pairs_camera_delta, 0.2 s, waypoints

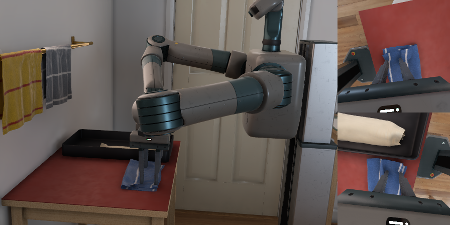R -61 198 1441, -4 97 23, 99 6 -10, 38. L -67 230 1294, -4 97 22, -99 -6 10, 38. Base. Camera 539, 3 -97 -23

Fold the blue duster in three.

R: position x=+0 y=+2 z=+0 rotation rx=+0.0 ry=-0.1 rz=-0.1 | L: position x=+0 y=+4 z=+1 | base forward=+0 left=+0 turn_left=+0.0
